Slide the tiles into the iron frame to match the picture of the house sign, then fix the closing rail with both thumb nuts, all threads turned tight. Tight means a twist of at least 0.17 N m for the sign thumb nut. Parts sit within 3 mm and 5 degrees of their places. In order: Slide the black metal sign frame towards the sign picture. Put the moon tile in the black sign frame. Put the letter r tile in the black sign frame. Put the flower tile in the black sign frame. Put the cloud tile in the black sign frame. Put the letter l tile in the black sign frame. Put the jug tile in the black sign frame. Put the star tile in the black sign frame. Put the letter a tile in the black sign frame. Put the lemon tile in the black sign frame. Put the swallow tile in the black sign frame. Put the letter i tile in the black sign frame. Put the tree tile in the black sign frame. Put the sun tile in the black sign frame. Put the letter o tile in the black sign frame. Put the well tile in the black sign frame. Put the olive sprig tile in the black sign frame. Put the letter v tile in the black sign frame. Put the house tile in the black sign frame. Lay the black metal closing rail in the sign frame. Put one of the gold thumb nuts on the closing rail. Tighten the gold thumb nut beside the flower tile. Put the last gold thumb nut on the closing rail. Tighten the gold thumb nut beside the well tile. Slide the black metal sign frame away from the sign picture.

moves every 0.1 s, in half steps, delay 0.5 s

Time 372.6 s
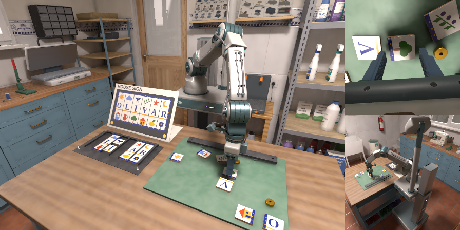C525 R550626387500600500544500590057e556514456

hold
hold
hold
R500500500500500500460
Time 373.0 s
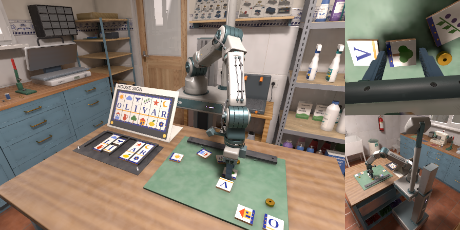C525 R550630387500600500543500590057e556517455

R500500500500500500460
R499500502500500500460
R499500502500500500490
R500500500500500500490
R500500500500500500490
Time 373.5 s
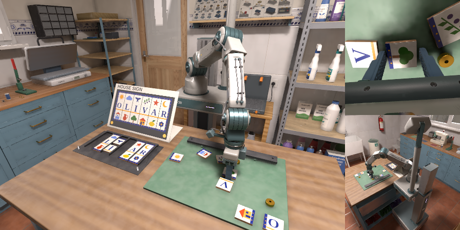C525 R550631387500600500543500590049e556517455

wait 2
R500490500
R500474500
R493454501
R478438506
R452438512
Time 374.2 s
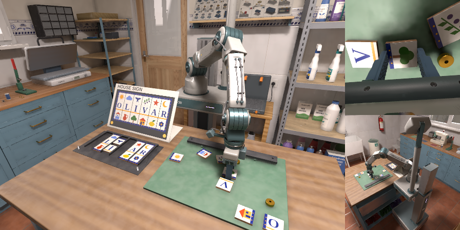C525 R550631387500600500543500590049e556517455

R420458521
R393482527
R375494530
R367498533500502500500
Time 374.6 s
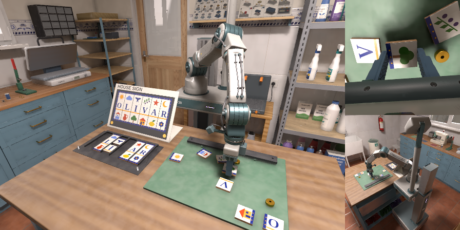C525 R547622388500600500543500590049e556512457

R366500535
R366500535
R366498535
R366500535
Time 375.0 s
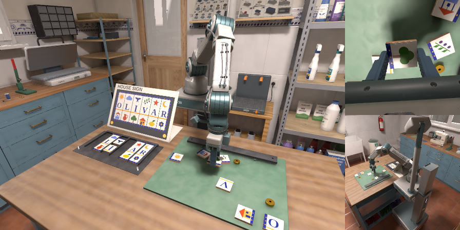C525 R525618393500600500543500590049e545505460

R367500533
R367500533
R366500535500502500500
R366500535
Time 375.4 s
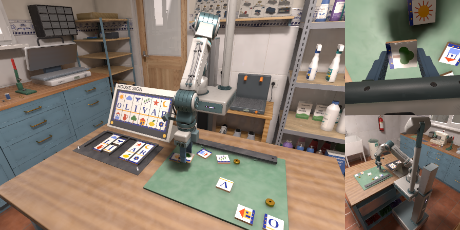C525 R502618399500600500544500590049e530503460

R366500535
R367500533
R367498533
R366500535
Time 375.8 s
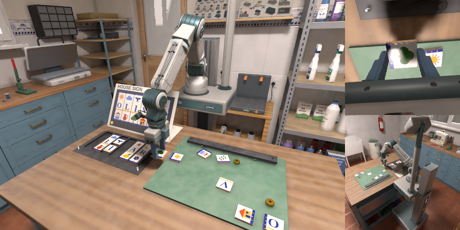C525 R475618405500600500544500590049e515505462

R366500535499502502500
R372502536
R381502531
R403512525
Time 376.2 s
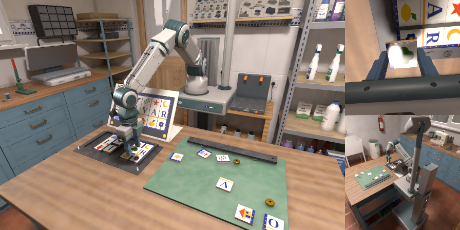C525 R445618412501600500545500589049e499511464

R434530518
R466544510
R486544503
R496532498
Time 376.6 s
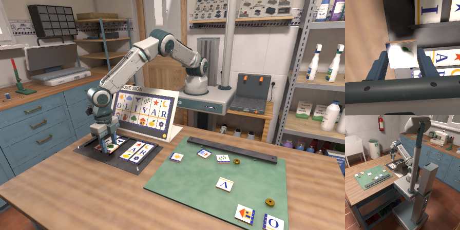C525 R422618418500600500546500589049e484520468

R500520500
R502510501
hold
hold
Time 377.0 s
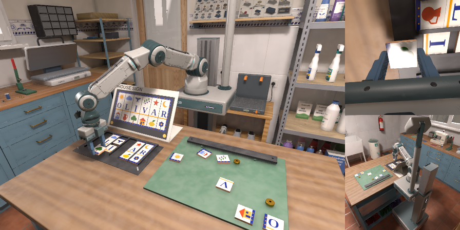C525 R413625420500600500546500589049e477530469

hold
R500508500
R500518500
R500526500
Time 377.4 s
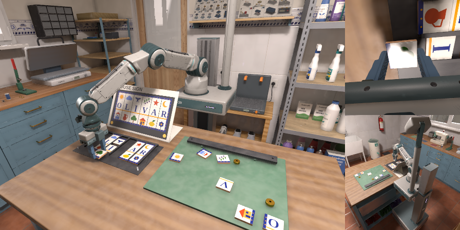C525 R413628420500600500546500589049e476531468

R502524501
R505514509
R508504516
R513502525
R517502533
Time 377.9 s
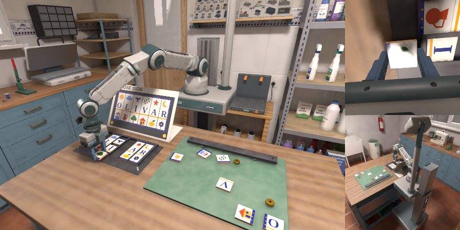C525 R413631420500600500546500589049e476533468

R518502534
R517502531
R509502519
R503502508
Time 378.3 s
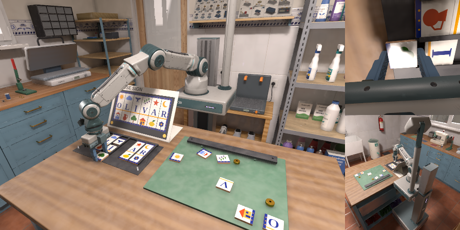C525 R414633423500600499546501589049e476531468

hold
hold
R500500500
hold
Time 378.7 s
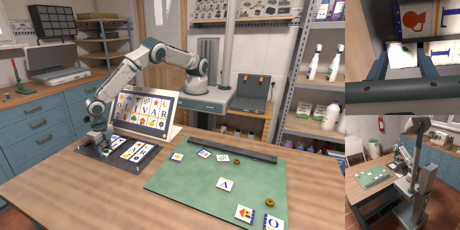C525 R417633429500600499546501589049e478525470

hold
hold
R500500500500500500510
R500500500500500500508
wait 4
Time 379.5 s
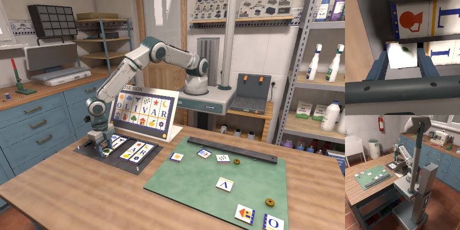C525 R418633429500600500546500589058e478525470

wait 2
R500498500503500499500
R500496500511500494500
R501494503517500490500
R501494503519500491500
R503494508516500494500
R508496512509500495500
R508498516
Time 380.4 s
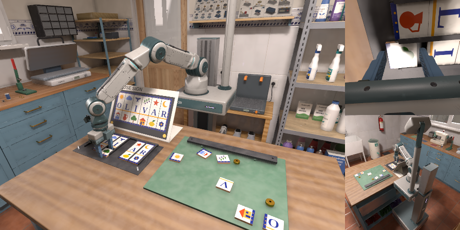C525 R417632429501600503546497589057e478526469

R509498519
R508500516
hold
hold
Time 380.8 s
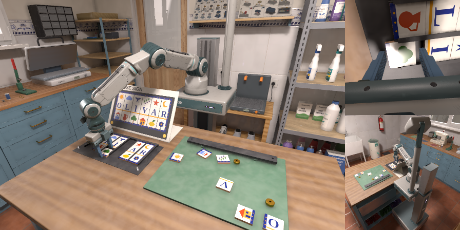C525 R418631430507599513545485588057e477531467

hold
R499484497499500502500
R498468495497500503500
R501446492489496506500
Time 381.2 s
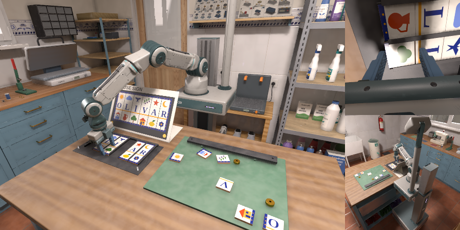C525 R420631433507599513545485588057e478528468

R513440490481492509500
R534446486481478509500
R559464483487464505500
R589484474495448502500
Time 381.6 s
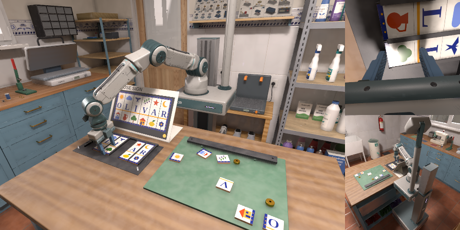C525 R419627432506599511545487588057e479526468

R610494470497434501500
R628500469500426500500
R632500469500422500500
R635500467501422498500
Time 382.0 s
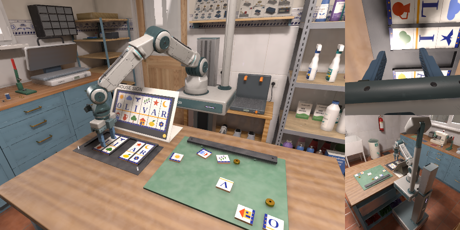C525 R428618430500600500529500596057e485511472

R633498467501422498500
R633498467500422500500
R632500469500422500500
R630500470500424500500
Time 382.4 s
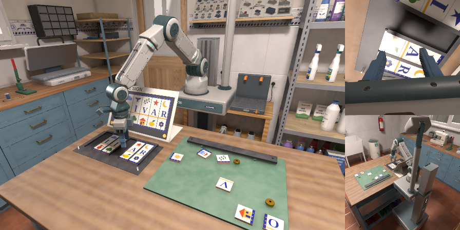C525 R450618424499600500484500599057e495502473

R620502472500430500500
R596508477500444500500
R568516483501460498500
R539526490503478499500
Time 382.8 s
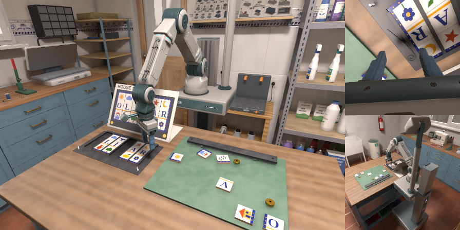C525 R480618418500600500430500571057e505496473

R518530494500490500500
R507524499500496500500
R500516500
hold
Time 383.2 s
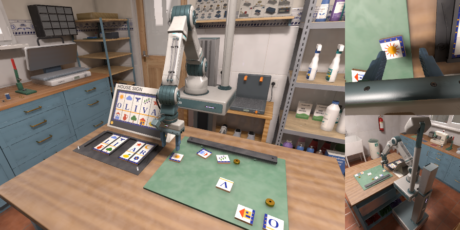C525 R497620413500600500409500542057e512495471

hold
hold
R501510503
R501520503
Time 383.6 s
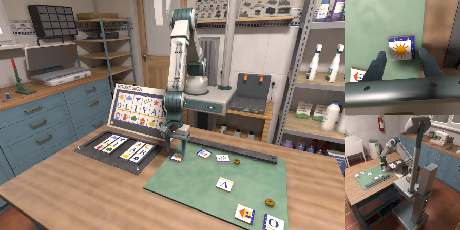C525 R499624413500600500408500539057e512498468

R501526503
R502524501
R502522501
R500518500
R498512499
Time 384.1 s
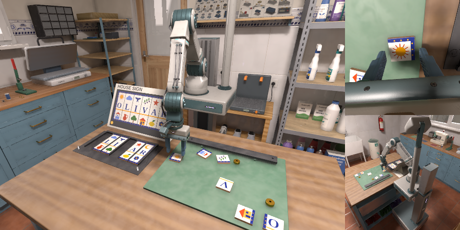C525 R499625413500600500408500539057e512499467

hold
hold
hold
R500498500500500500460
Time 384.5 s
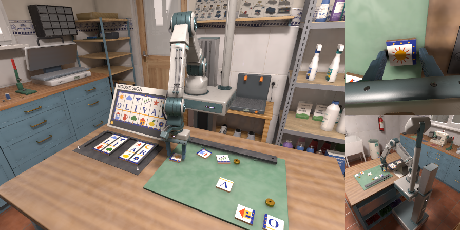C525 R499630413500600500408500539057e511502465

R500498500500500500460
R502500501500500500460
R500500500500500500490
R500500500500500500490
R500500500500500500490
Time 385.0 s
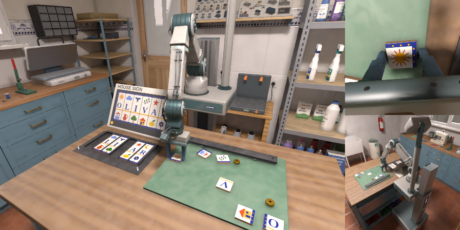C525 R499631413500600500408500539057e511503465

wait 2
R500490500
R500474500
R493452501500502500500
R481436505500508500500
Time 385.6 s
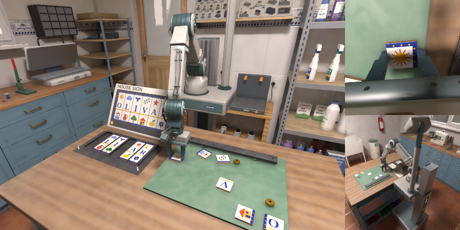C525 R499631413500600500408500539049e511503465

R455440509500518500500
R427462515500532500500
R399484519500542500500
R378494523500552500500
R366498526500556500500
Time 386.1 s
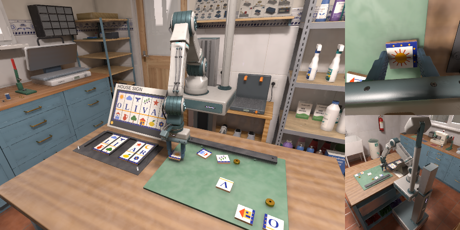C525 R498625413500600500408500540049e512497469

R361500527500558500500
R362502525500558500500
R364500525499560502500
R363500527499560502500
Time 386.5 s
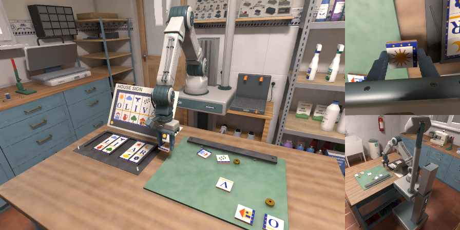C525 R479618417500600500423500564049e505496472

R363500527500558500500
R363500527500558500500
R364500525500558500500
R364500525499558502500
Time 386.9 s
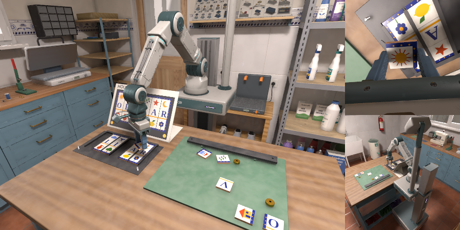C525 R455618421500600500451500587049e494502473

R364500525499558502500
R370502526497556501500
R382502522497550501500
R405512519499540502500
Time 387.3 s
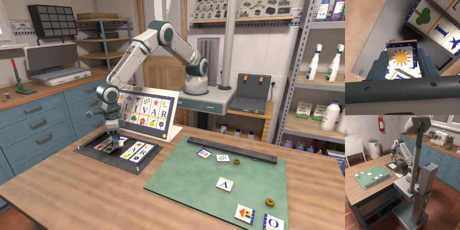C525 R427618426500600501490499600049e482513474

R437530511500526500500
R465542505500514500500
R487542501
R496532498499502502500
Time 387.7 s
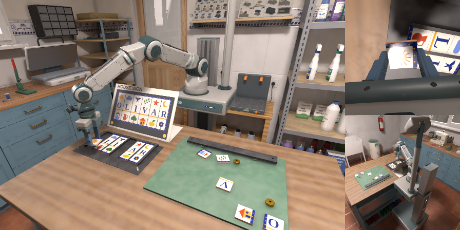C525 R401618431500600500530500596049e468531476

R500520500
R500512500
hold
hold
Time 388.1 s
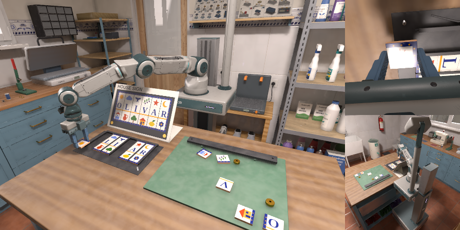C525 R389624433500600500545500589049e461548479

hold
R500508500
R500518500
R501524503
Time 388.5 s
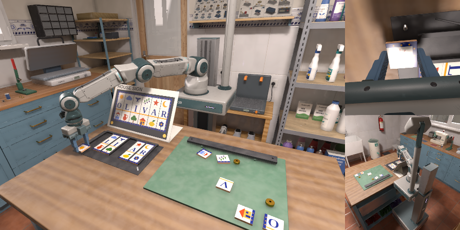C525 R389628433500600500546500589049e461549479

R501522503
R505514509
R508506516
R514500528
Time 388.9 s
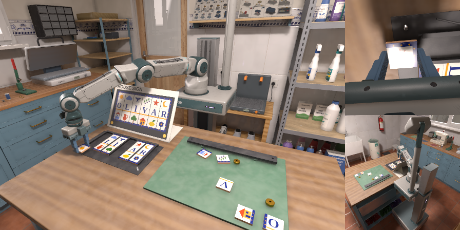C525 R389630433500600500546500589049e461550479

R520500536
R526500548
R529500555
R527500550
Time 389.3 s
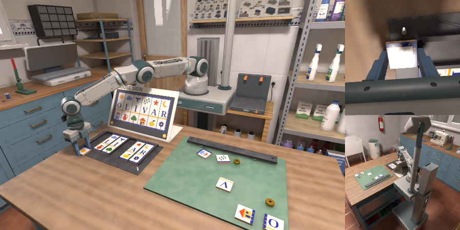C525 R390633434500600500546500589049e461548479

R519500538
R511500520
hold
hold
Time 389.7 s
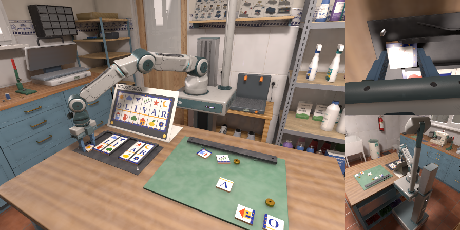C525 R394633443500600500546501589049e464534480

R498500499
hold
hold
R498500499500500500510
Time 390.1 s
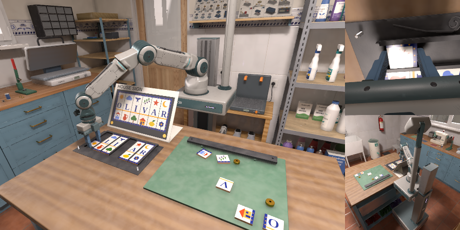C525 R397633448500600500546500589049e465529481

R498500499500500500508
hold
hold
R502500501
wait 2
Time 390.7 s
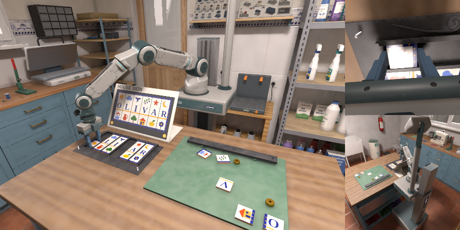C525 R397633448500600500546500589059e465529481

hold
R500496500
R500482500
R501462498
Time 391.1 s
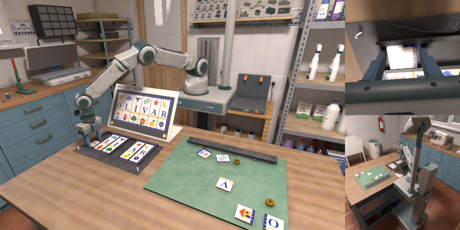C525 R397633448500600500546500589057e465529481

R510440496
R529428493
R558438485
R587460478
R614480470
R628488464
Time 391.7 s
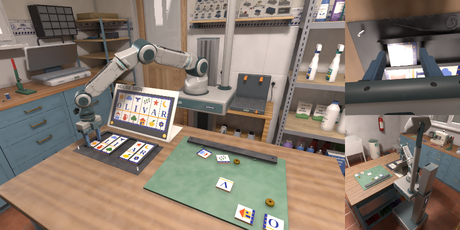C525 R398626448500600500546500589057e467525481

R636492464
R636494464
R636492464
R636492466
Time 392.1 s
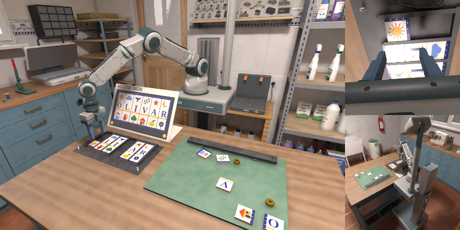C525 R410617445500600500546500589057e478510479

R637492468
R637492473
R638492480
R639492484
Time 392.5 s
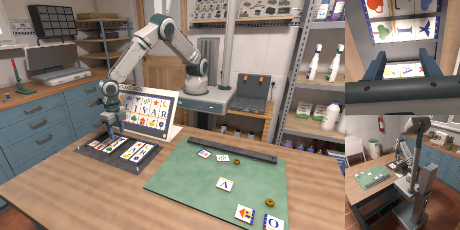C525 R441616437500600500546500589057e494499476

R640492491501502498500
R639492495
R640492502
R640494507
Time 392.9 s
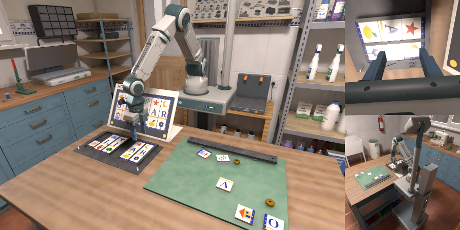C525 R468614432500600500546500589057e511491475

R641494511500502500500
R639492515
R639492519
R639492521
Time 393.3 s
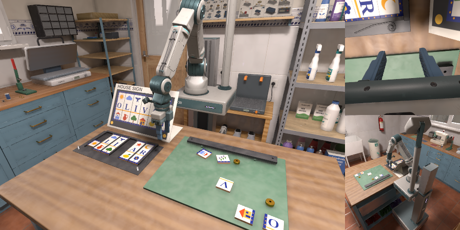C525 R496612431500600500546500589057e527485477

R639492521501502498500
R637492520
R626494520
R612494518
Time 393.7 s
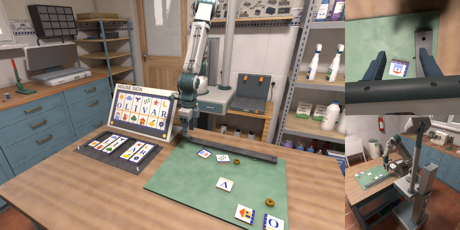C525 R521611434500600500547500588057e542481483

R582496512500502500500
R553496507
R529498503
R516500502
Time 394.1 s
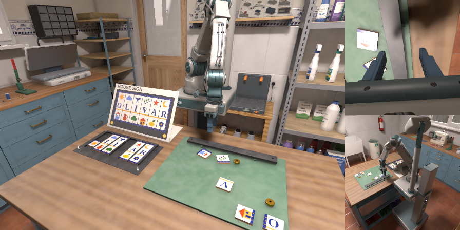C525 R551610439500600500548500588057e556479489

hold
hold
hold
B499500501
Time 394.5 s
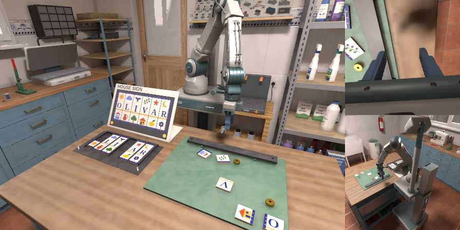C525 R564609441500600500549500587057e563479492

B492500508
B479500522
R503498503 B463499540
B450497556
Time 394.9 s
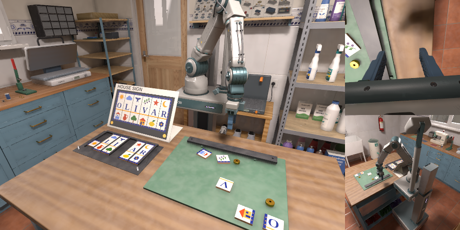C525 R565609441500600500549500587057e563479492

R505498504 B441496565
B437496567
B437496564
B442497560
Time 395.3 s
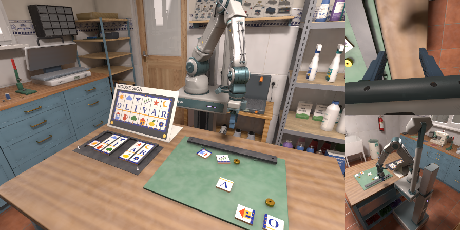C525 R577609451500600500543500590057e569479500

B452497550
B465498535
B481499519
B494500506
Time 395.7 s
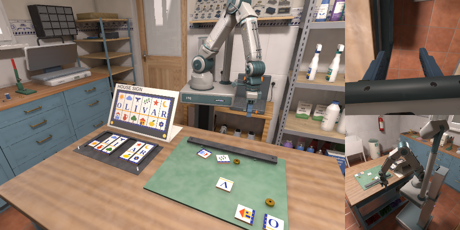C525 R602609479500600500528500596057e588479528

R496500494 B501500508
R497500497 B501500521
B500500536
B500500550
